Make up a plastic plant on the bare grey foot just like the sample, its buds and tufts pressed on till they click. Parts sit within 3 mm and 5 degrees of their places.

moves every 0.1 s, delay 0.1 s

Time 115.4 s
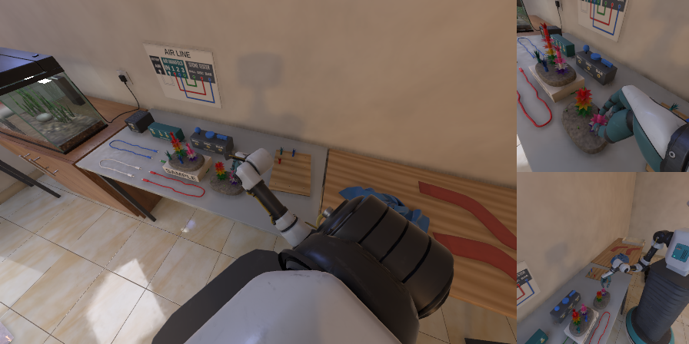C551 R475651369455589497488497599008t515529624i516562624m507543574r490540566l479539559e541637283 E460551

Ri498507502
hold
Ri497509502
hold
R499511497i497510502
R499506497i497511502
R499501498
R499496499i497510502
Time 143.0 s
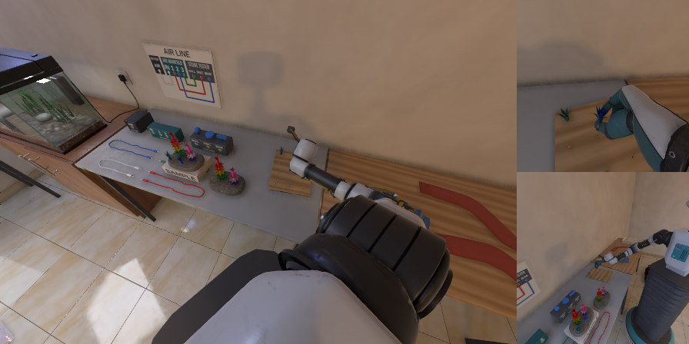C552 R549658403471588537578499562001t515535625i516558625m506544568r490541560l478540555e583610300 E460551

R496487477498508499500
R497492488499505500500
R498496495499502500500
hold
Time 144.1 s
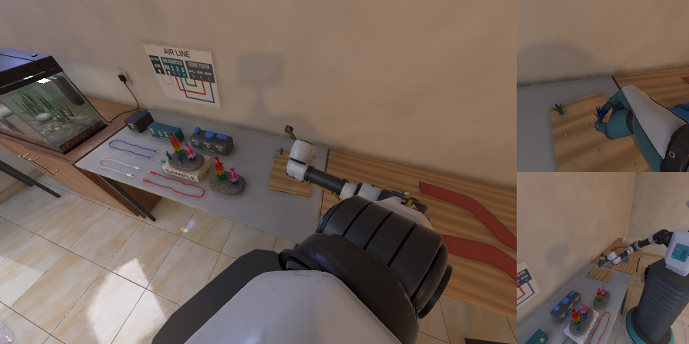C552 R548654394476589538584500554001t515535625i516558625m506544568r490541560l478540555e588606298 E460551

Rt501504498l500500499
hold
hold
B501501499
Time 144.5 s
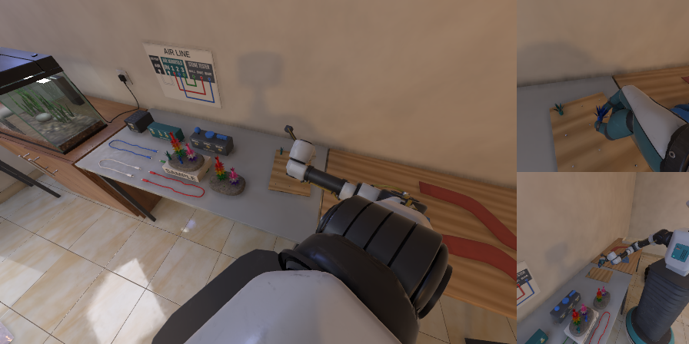C552 R548654395476589538584500554001t515534624i516558625m506544568r490541560l478540554e588606298 E460551

B506505498
B512510495
B519515491
B525520488
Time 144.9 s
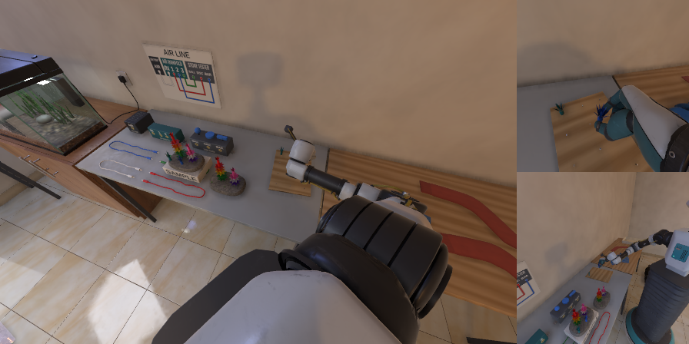C551 R547654395476589538584500554001t515534624i516558625m506544568r490541560l478540554e586606299 E460551

R496499501 B531525486
B537529484
B542533482
B546536480
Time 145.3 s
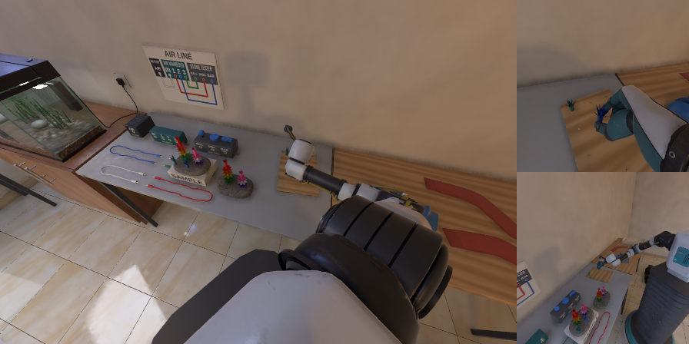C551 R547653395476589538584500554001t515534624i516558625m506544568r490541560l478540554e586607299 E460551

B549539478
B552541476
B554542476
B556543475
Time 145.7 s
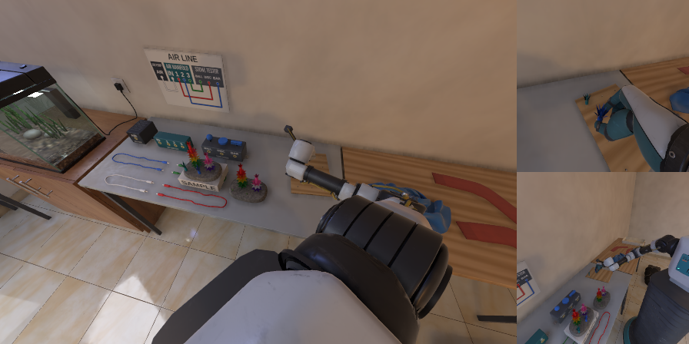C552 R548654395476589538584500554001t515534624i516558625m506544568r490541560l478540554e587607298 E460551

B556543475
B557544475
B555543476
B553541476
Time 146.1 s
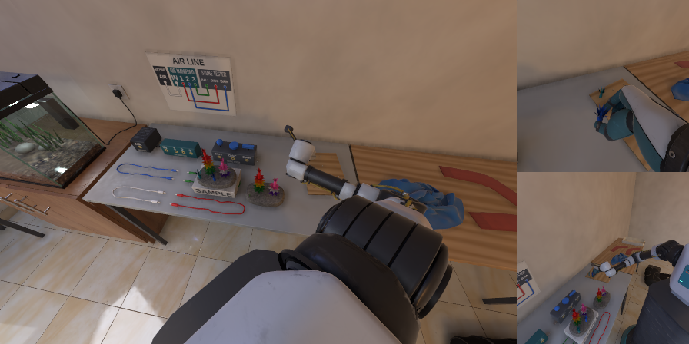C552 R548654395476589538584500554001t515534624i516558625m506544568r490541560l478540554e588606298 E460551

B550539477
B546536479
B541533482
B536528484
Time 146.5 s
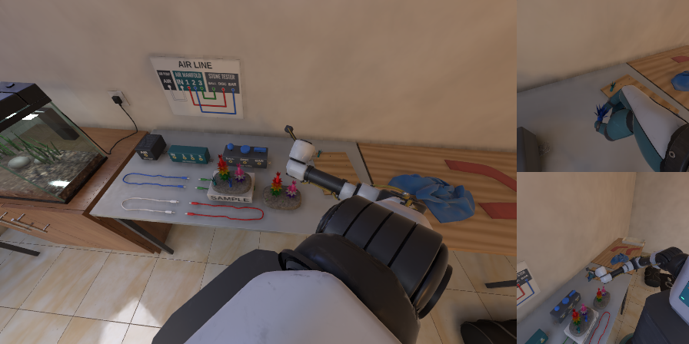C552 R549654395476589538584500554001t515534624i516558625m506544568r490541560l478540554e589606298 E460551

B532525486
B526520488
B520516491
B513510494
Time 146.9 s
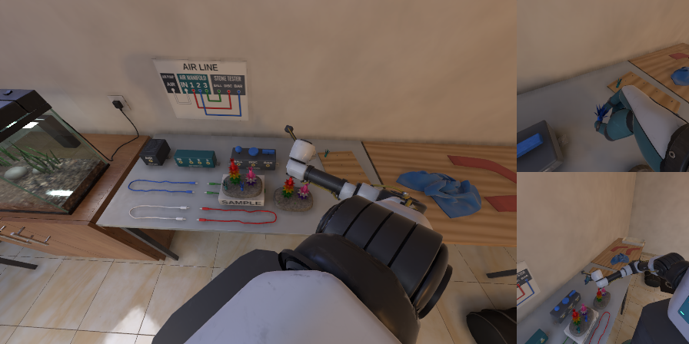C552 R549654395476590538584500554001t515534624i516558625m506544568r490541560l478540554e589606298 E460551

B506505497
hold
hold
hold
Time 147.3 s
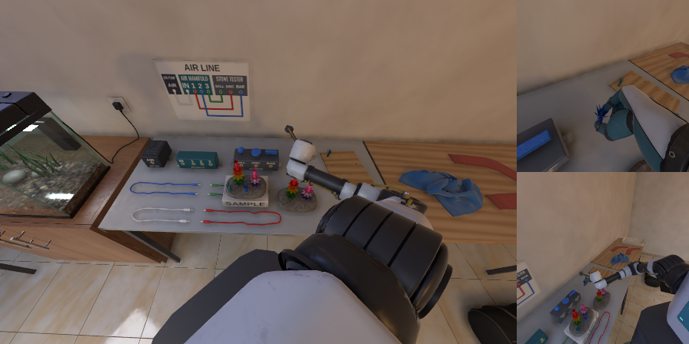C552 R549654395476589538584500554001t515534624i516558625m506544568r490541560l478540554e589606298 E460551

hold
hold
hold
hold
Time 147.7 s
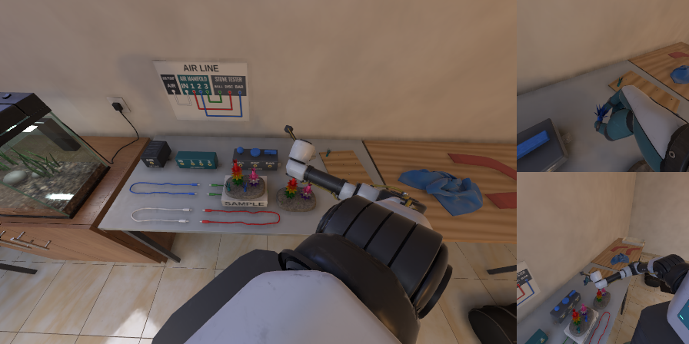C552 R548654395476589538584500554001t515534624i516558625m506544568r490541560l478540554e588606298 E460551

hold
R493491490500501500500
R486483479501503500500
R477475467501504501500
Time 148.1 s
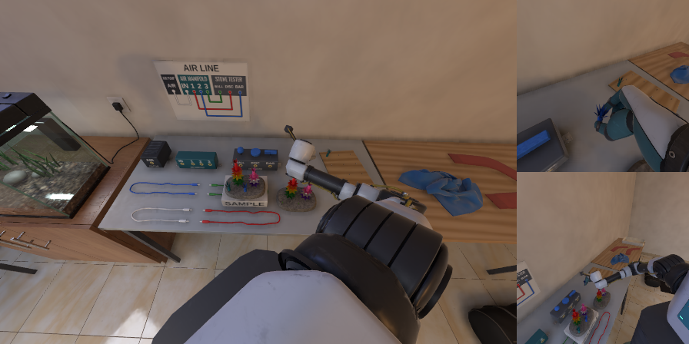C552 R547653394476589538584500554001t515534624i516558625m506544568r490541560l478540554e588606298 E460551

R473473459501503501500
R470471454501503501500
R471473452501503500500
R472475451501504501500
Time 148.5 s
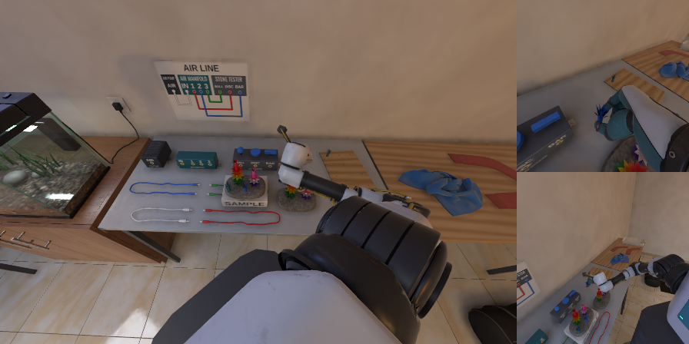C552 R538643379477588541587500550001t515534624i516558625m506544568r490541560l478540554e588608295 E460551

R474478449501505501500
R479483447501506500500
R484489445501508500500
R497501446501511500500
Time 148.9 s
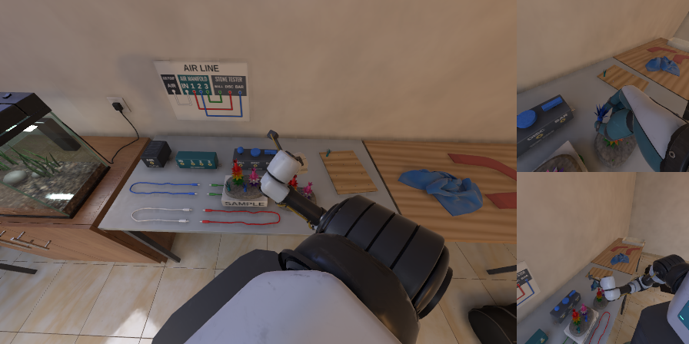C552 R529635360478587544590500545001t515534624i516558625m506544568r490541560l478540554e568629279 E460551

R512515450501513500500
R525530460500515500500
R531539473500515500500
R532546484500515500500
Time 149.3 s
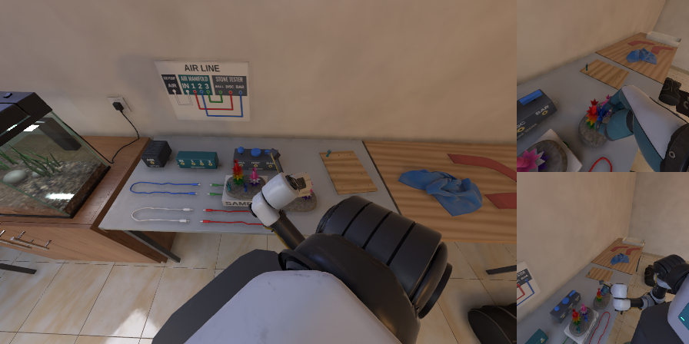C551 R533639342485587548595500530001t515534624i516558625m506544568r490541560l478540554e557635255 E460551

R530549491500514500500
R524545495500513500500
R517538498500511500500
R509526500500508500500
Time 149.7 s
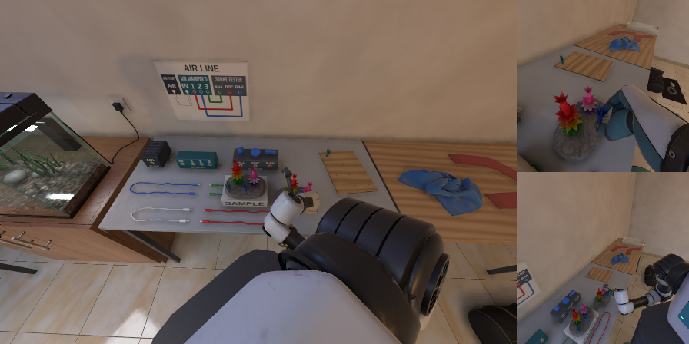C551 R545658338494586550599500511001t515534624i516558625m506544568r490541560l478540554e569629248 E460551

R504515501500505500500
R501506501
hold
hold
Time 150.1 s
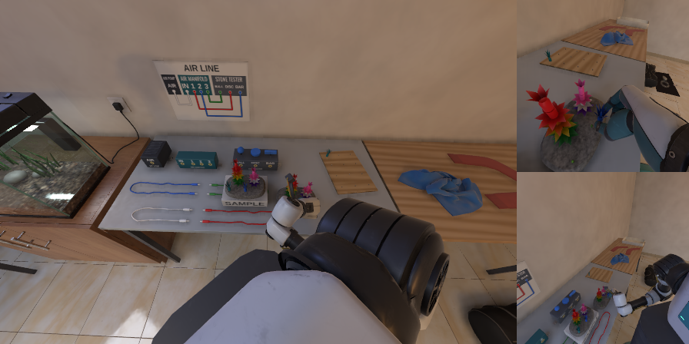C551 R549665338498586550600500503001t515534624i516558625m506544568r490541560l478540554e570629248 E460551

hold
R495500505499500499500
R492502510498500499500
R491503512
R494503509
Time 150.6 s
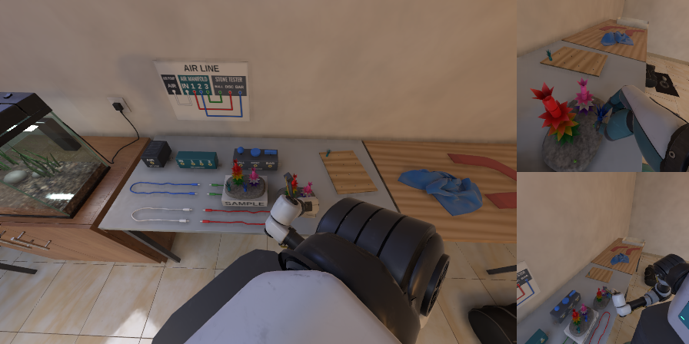C551 R547666340499587549600500503001t515534624i516558625m506544568r490541560l478540554e568630250 E460551

R496504504
R498505501
R499505500
R499505500
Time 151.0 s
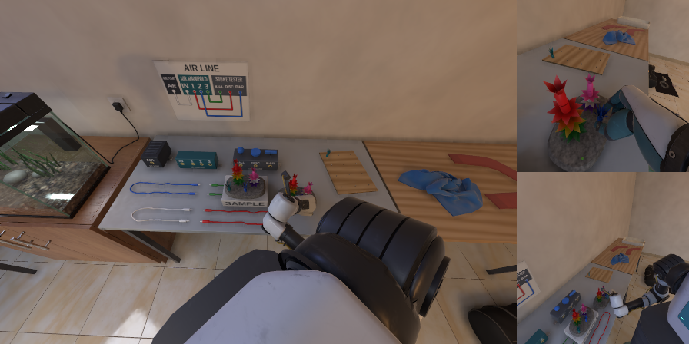C551 R546668342499587549600500503001t515534624i516558625m506544568r490541560l478540554e566632252 E460551

R499506500
R498506500
hold
R499501499
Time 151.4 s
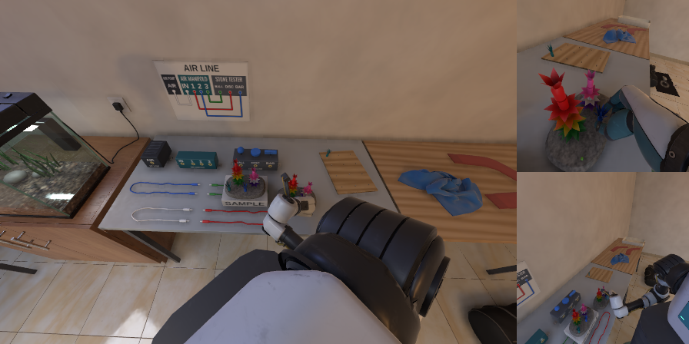C551 R546671342499587549600500503001t515534624i516558625m506544568r490541560l478540554e565632252 E460551

hold
hold
hold
R498499500500499500500t500502500i500498499
